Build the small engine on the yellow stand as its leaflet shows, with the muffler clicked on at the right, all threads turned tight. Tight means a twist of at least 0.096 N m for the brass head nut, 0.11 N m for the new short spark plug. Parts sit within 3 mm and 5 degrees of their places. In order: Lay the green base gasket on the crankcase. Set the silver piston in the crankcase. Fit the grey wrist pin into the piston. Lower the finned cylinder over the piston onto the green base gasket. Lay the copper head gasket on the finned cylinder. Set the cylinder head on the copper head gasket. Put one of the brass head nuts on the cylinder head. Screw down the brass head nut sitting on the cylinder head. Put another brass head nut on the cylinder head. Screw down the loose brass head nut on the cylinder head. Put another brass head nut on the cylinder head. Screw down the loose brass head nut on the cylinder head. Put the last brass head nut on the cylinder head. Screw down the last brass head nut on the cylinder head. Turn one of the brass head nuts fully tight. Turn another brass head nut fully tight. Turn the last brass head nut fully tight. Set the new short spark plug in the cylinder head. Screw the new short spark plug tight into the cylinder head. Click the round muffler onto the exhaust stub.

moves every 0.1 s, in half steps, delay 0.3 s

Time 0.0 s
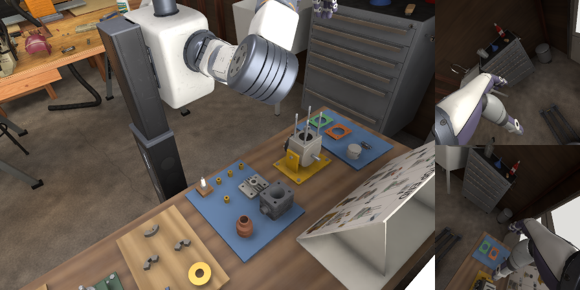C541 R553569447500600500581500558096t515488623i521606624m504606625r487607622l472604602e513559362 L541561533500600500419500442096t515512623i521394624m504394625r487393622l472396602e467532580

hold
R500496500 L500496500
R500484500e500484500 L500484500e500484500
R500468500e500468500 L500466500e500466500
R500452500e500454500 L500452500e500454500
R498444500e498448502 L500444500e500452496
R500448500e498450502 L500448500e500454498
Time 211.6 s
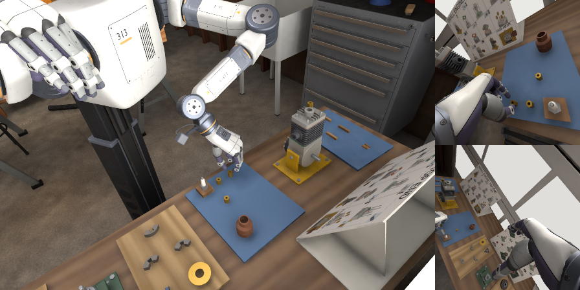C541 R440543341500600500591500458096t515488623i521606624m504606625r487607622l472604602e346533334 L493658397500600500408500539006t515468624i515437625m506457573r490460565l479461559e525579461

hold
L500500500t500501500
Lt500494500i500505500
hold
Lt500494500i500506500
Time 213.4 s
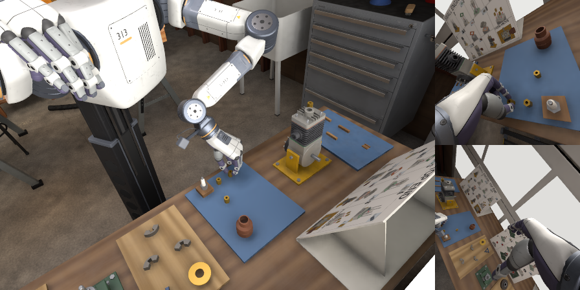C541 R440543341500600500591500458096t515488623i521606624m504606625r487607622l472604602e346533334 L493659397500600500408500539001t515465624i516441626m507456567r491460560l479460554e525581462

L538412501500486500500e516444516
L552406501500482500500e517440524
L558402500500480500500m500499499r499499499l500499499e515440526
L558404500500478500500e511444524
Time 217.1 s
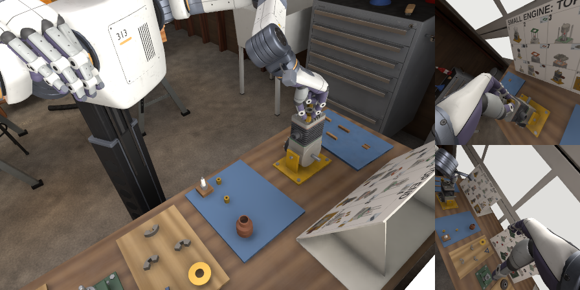C541 R440543342500600500591500458096t515488623i521606624m504606625r487607622l472604602e346533334 L548612398502600501401502513002t515465624i516441626m507455563r490457555l478458551e533554483

L500502500500596500500
L500502500500594502500e497504554
L502502500498588502500
L502500500498580500500e500512516
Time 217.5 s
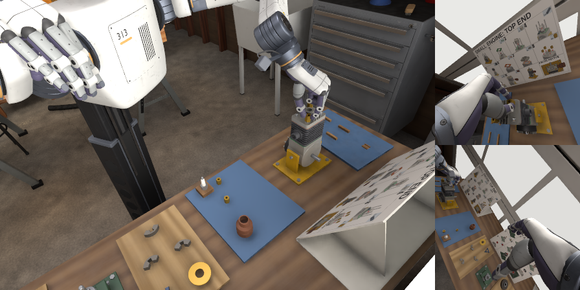C541 R440543342500600500591500458096t515488623i521606624m504606625r487607622l472604602e346533334 L548612398502600499426502567002t516465624i516441626m507455563r490457555l478458551e533555499

L502500498498562500500
L502500498498532500500
hold
hold
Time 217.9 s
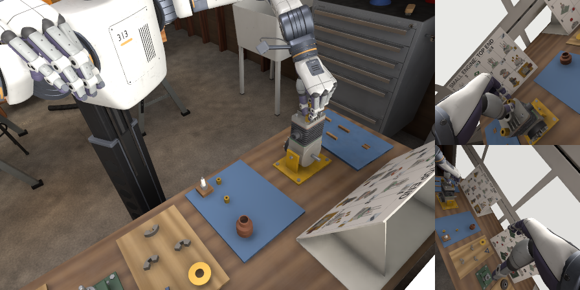C541 R440543342500600500591500458096t515488623i521606624m504606625r487607622l472604602e346533334 L548612398501600498476502597002t516465624i516441626m507455563r490457555l478458551e533557504

L500498498504496500500t500491497i501509497
L502494496506488500500t500497499i500503499
L502492498504462502500t500501500i500499500
L502490500502438500500t500502500i499496500
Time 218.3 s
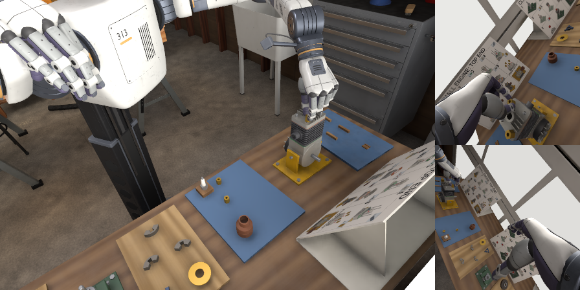C541 R440543342500600500591500458096t515488623i521606624m504606625r487607622l472604602e346533334 L548612398500600498483502599002t516466625i516442625m507455563r490457555l478458551e533557504

L500490500500422500500t500503500i499495500
L498494500500410500500
L498498500500402500500i500498500m500500502r500501502l500501501
L500500498500394500500t499500500m500501507r500502506l501502505
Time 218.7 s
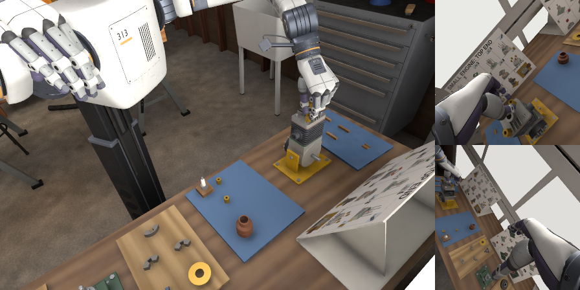C541 R440543342500600500591500458096t515488623i521606624m504606625r487607622l472604602e346533334 L548610398500600500455500589006t516468625i515439625m507455563r490457555l478458551e533552502

L500500498502388500500m500501505r500501504l500501504e494486406
L500502500502384500500m500503505r500503504l501502504
L498502500502382500500m499502504r500502504l501502503
L496506500502382500500l501501503e479514393
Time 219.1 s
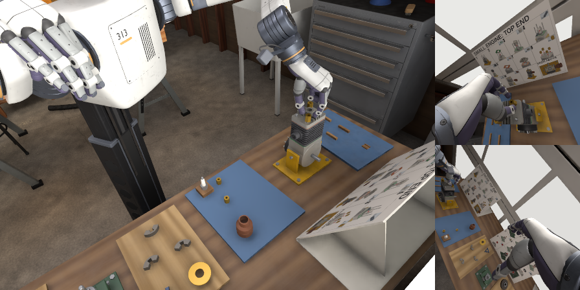C541 R440543342500600500591500458096t515488623i521606624m504606625r487607622l472604602e346533334 L548610398500600499408500539009t516470625i515436625m507456567r490459559l478460554e533549488

L496508500502386500500m500500502e471500395
L496508500502420500500m500499502r500500502l500500502e476494429
L498504500502464500500e487494466
Lr500499501l500500501
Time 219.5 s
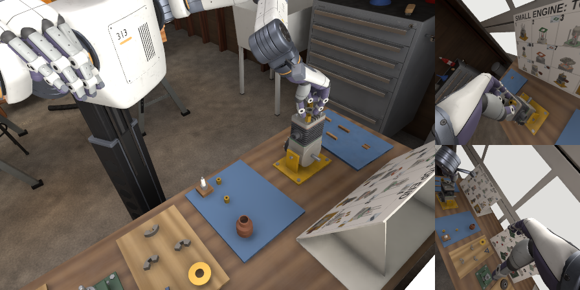C541 R440543341500600500591500458096t515488623i521606624m504606625r487607622l472604602e346533334 L548610398500600499409500459008t515470625i515436625m506458571r490461564l479461558e529550468

Lm500499501r500499501
L500500502500500502500m500499501
Lm500499501
L500502498t499493500i500505500
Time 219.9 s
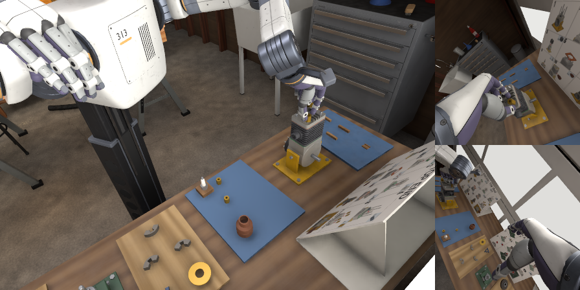C541 R440543341500600500591500458096t515488623i521606624m504606625r487607622l472604602e346533334 L548611398501600500422501437008t515470625i515436625m506457573r490460565l479462559e527549464

L500504498
L500504500500502500500t500493499i501506500
Lt500497499i500502499
L502502500500504500500t501493498i501507498m500500499r500500499
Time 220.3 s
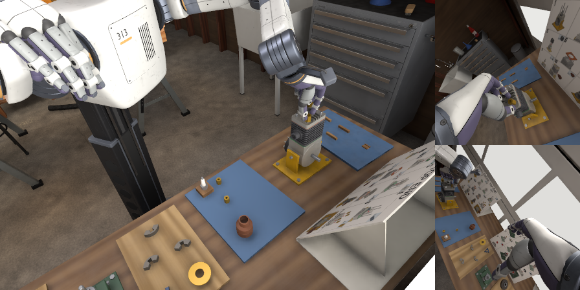C541 R440543341500600500591500458096t515488623i521606624m504606625r487607622l472604602e346533334 L548611398500600500422500437004t515467625i515438626m506456574r490460566l479461559e527550463

L502502500500506500500t501488496i502512496m500500497r500500497l501499498
L500502500500524500500t502484495i503516495
L500502500500564500500i502515495m500500497r500500497l501499497
L502502500500598500500m500500497r500500497e520478579
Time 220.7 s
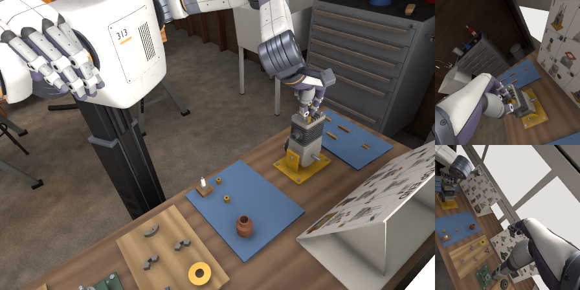C541 R440543341500600500591500458096t515488623i521606624m504606625r487607622l472604602e346533334 L548611398500600500421500439001t515465625i516440626m506456573r490460565l479461559e528550464

L502502502500612500500t502485495m500500497r500500497l500500498
L502500500498616500500m500500497r500500497l500500498
L502502500498614502500e513504604
L502502500500612502500m500500497r500499497l500499498
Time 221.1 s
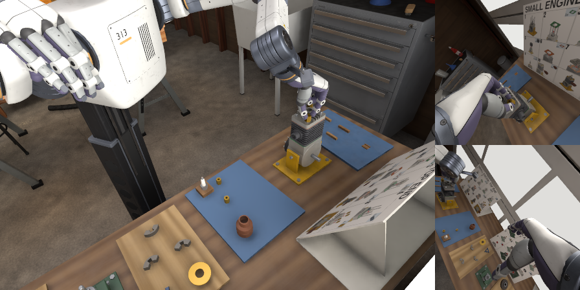C541 R440543342500600500591500458096t515488623i521606624m504606625r487607622l472604602e346533334 L548611398500600500401500483001t515464625i516441626m506456570r490460561l479460556e531546478

L502502500500606500500e502508578
L502502498498598500500m500500497r500499498l500499498e500506560
L502500498498588502500
L504502498498582502500m500499498r499499499l500499498
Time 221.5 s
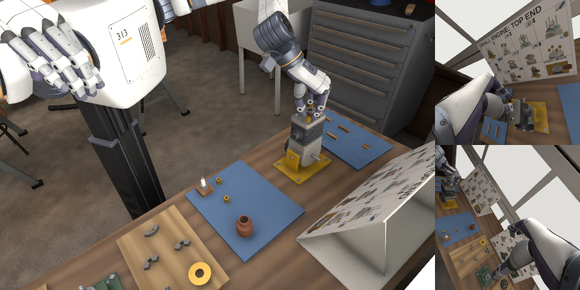C541 R440543342500600500591500458096t515488623i521606624m504606625r487607622l472604602e346534334 L548611398500600501420499559001t515464625i516441626m507456566r490459558l479460553e533548496

L502502498498574500500
L502500498498552500500e502520502
Li502513495m500500499r500499499
hold
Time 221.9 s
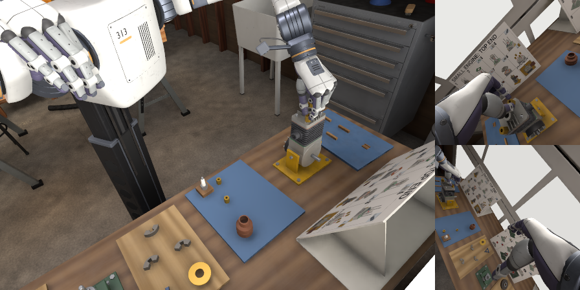C541 R440543342500600500591500458096t515488623i521606624m504606625r487607622l472604602e346533334 L548611398500600500474500597002t515465625i516441625m507455564r490458557l478458551e533551502

hold
L502500498500496500500t501487496i502510497
L502498496500488500500t500495499i501504499
L502496496500462500500t500501500i500499500
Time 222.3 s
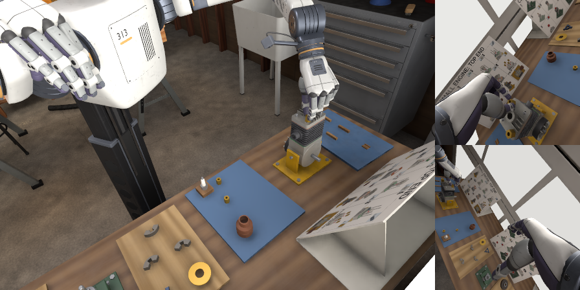C541 R440543342500600500591500458096t515488623i521606624m504606625r487607622l472604602e346533334 L548611398500600500484500599002t516465625i516441625m507455563r490457556l478458551e533552503

L502494498502438500500t500503500i499497500e496472492
L500494498502422500500t500504500i499495500
L500494498500414500500
L500494500500408498500t500503500i500498500m500500502r500501502l500501501
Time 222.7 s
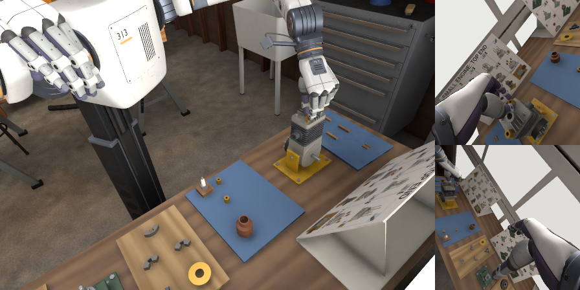C541 R440543342500600500591500458096t515488623i521606624m504606625r487607622l472604602e346533334 L548611398499600500468500595005t515467625i516441625m507455563r490457556l478458551e532548502

L500498500502400498500t500501499m500501505r500502504l500502504
L500500500502390500500m500501504r500501503l501502506e494486410
L500500498500384500500m500501507r500501506
L498502498502384500500m500500504e483496394
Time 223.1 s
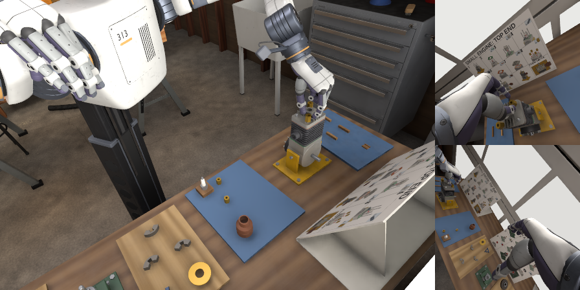C541 R440543342500600500591500458096t515488623i521606624m504606625r487607622l472604602e346533334 L548610398500600500414500551010t515471625i515436625m507456565r490459558l478459552e532545493

L496506498502384500500t500499500m499499504r500501504l500500502
L498506500502382500500m499500502r500500502l500500502
L498508502502412500500m500500502r500500502
L498504500502456500500m500500502l500500501
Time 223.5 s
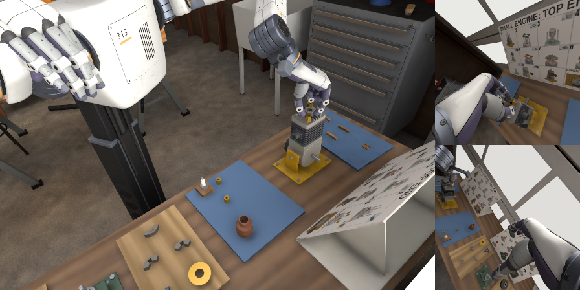C541 R440543341500600500591500458096t515488623i521606624m504606625r487607622l472604602e346533334 L548610398500600499402499482010t515471624i515436625m507456570r490460563l479461557e529544473

Lm500500502r500500501l501500501
hold
L498500502502500502500
hold
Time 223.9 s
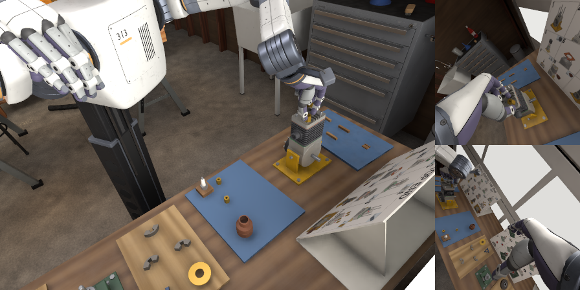C541 R440543341500600500591500458096t515488623i521606624m504606625r487607622l472604602e346533334 L548611398501600500422500437009t515470624i516436625m506456573r490460566l478461559e527548463

Lt500495500i500505500
L502504500
L502506500500502500500t499495500i500505500
Lt500496500i500500499
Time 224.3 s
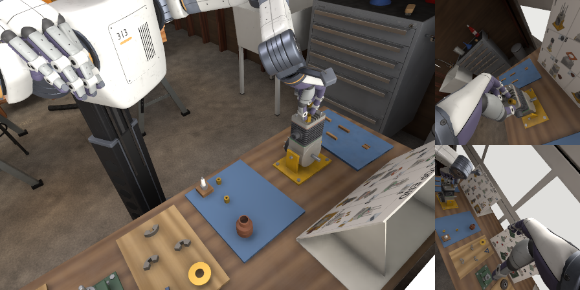C541 R440543341500600500591500458096t515488623i521606624m504606625r487607622l472604602e346533334 L548611398500600500423500437008t515470624i516436625m506456574r490460566l479461559e527548463

L500502500500504500500t500498499i501504499
L500502500500506500500t501493497i502510497m500500498r500500498l500500499e500490506
L500500502500518500500t501488495i502515495m500500497r500500497l500500497
L500500500500556500500t501486496i502515495m500500497
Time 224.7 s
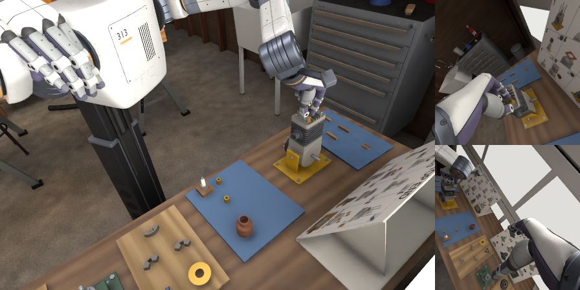C541 R440543342500600500591500458096t515488623i521606624m504606625r487607622l472604602e346533334 L548611398500600500422500438003t515465625i515439626m506456574r490460566l479461559e527549463

L500500500498592500500m500500497r500500497l501500497
L500500502498610500500m500500497r500500497e522480595
L500500502500614502500t502486495m500500497l501499498
L502500500500616502500m500500497r500500497l500500498
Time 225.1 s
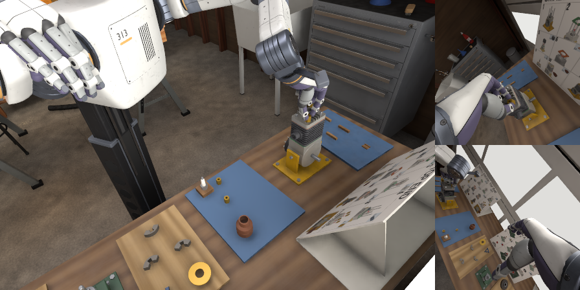C541 R440543341500600500591500458096t515488623i521606624m504606625r487607622l472604602e346533334 L548612398500600500405500470001t515465624i516441625m506456571r490460563l479461556e529546471

L502500500498614500500e509508596
L502500500498604500500m500500497r500499497l500500498
L502500500498598500500e500504562
L502500498498588502500m500500497l500499498
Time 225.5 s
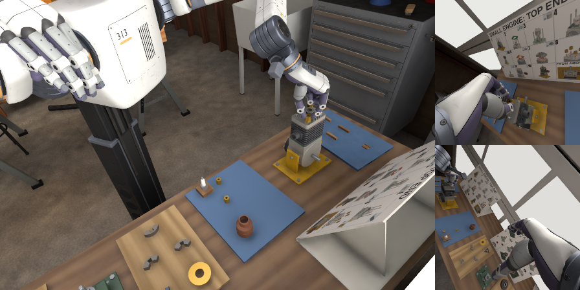C541 R440543341500600500591500458096t515488623i521606624m504606625r487607622l472604602e346534334 L548612398499600501408499539001t516465624i516441625m506456567r490460560l479460554e532545491

L502500498498580502500r499499499
L502500498498576502500
L502500498498558500500t501486495m500499499r500499499l500499499
L502500498498530500500e502514500
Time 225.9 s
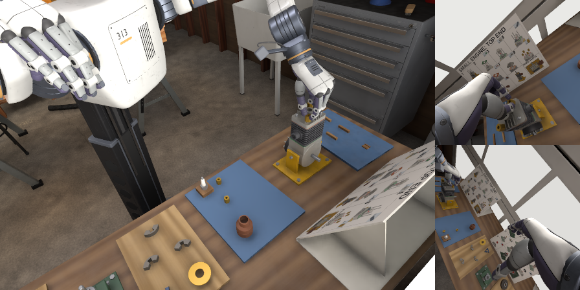C541 R440543342500600500591500458096t515488623i521606624m504606625r487607622l472604602e346533334 L548612398500600501453499588001t516465624i516441625m506456564r490459557l479460552e532547501

hold
hold
Lt500486496i502512496r499499500
L502498498500496500500t500493498i501506498r500499500
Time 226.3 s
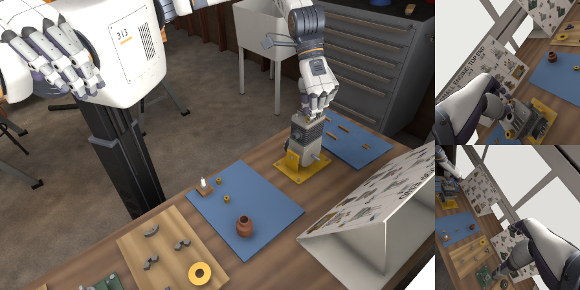C541 R440543342500600500591500458096t515488623i521606624m504606625r487607622l472604602e346533334 L548612398499600500485500599002t516466624i516442625m507455563r490458556l478458551e533551502

L502498498500486500500t501500500i500499500r500501500
L502496498502464500500t500502500i500497500r500501500
L500494498502440500500t500503500i499496500
L498492500502428498500e496472482
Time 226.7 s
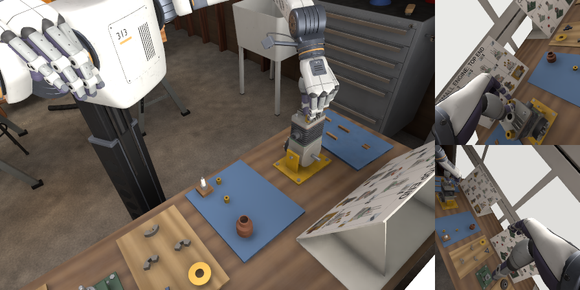C541 R440543342500600500591500458096t515488623i521606624m504606625r487607622l472604602e346533334 L548611398499600500483500598003t516466624i516442625m507455563r490457556l478458551e533550502

L498494500500418498500e497478470
L500498500500408500500i500499500m500502503r500500503l501502502
L500498500500400500500t499500500i500499500m500501503r500501504l500502505
L500500500500390500500m500501507l500501504e492482412
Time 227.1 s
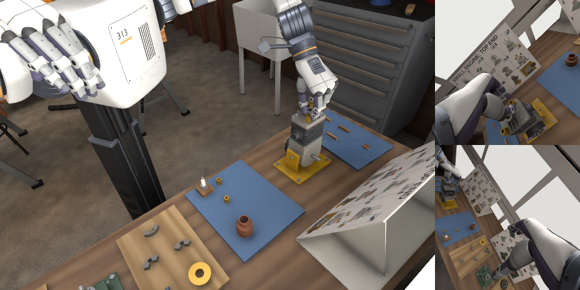C541 R440543341500600500591500458096t515488623i521606624m504606625r487607622l472604602e346533334 L548610398500600501444499583008t516470625i515438625m507455563r490458556l478458551e532545499

L500500498502384500500r500501506l500501506
L498502498502382500500e483498392
L496504498502382500500m500500502r500500504
L498508500502382500500m500500502r500500502e475520397
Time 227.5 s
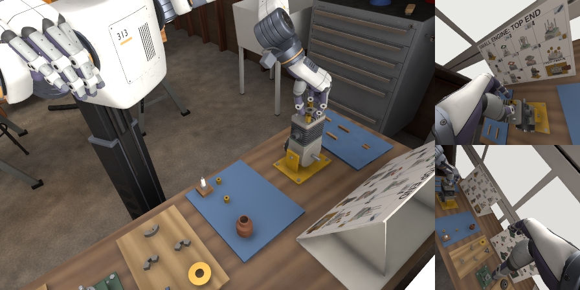C541 R440543342500600500591500458096t515488623i521606624m504606625r487607622l472604602e346533334 L548610398500600499403500525008t515470625i515436625m507457568r490459560l478460555e531541483

L498508500502408502500m500500502l501500501e478520421
L498504500502452502500m500500502
L498502502m500500502
hold
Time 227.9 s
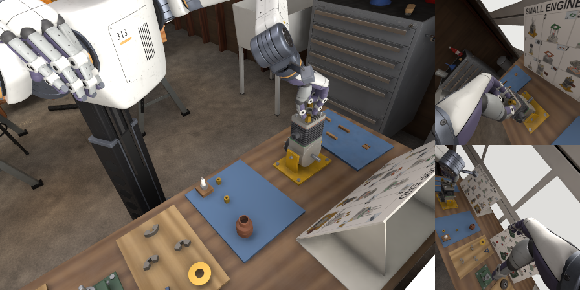C541 R440543341500600500591500458096t515488623i521606624m504606625r487607622l472604602e346533334 L548611398500600499415500447008t515470625i515436625m507457572r490460565l478461559e526544464

L498500502500500500500
hold
hold
L500504498t500494500i501505500
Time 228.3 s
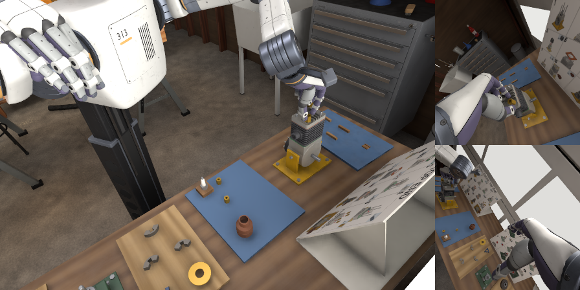C541 R440543342500600500591500458096t515488623i521606624m504606625r487607622l472604602e346533334 L548611398500600500422500437008t515470625i515436625m507457574r490460566l479461560e526545463

L502506498500502500500
L502504500500504500500t500494500i500503500
Li500499500
L500500500500506500500t500495498i500507498
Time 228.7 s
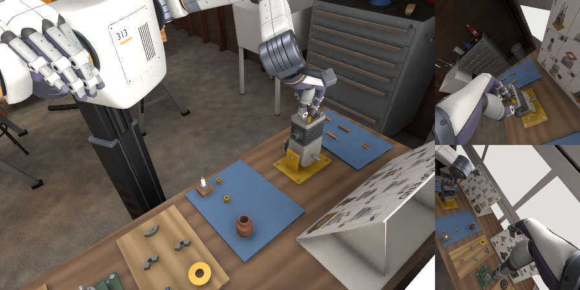C541 R440543341500600500591500458096t515488623i521606624m504606625r487607622l472604602e346533334 L548611398500600500423500437005t515467625i516438626m507457574r490460566l479461560e526545462

L500500500500514500500t501490496i502513496m500500497r500500497l500500498
L502500502500550500500t501486495i503517495l501500497
L502500500500590500500m500500497r500500497e518478569
L500500502500610500500i502514495m500500497r500500497l501499497
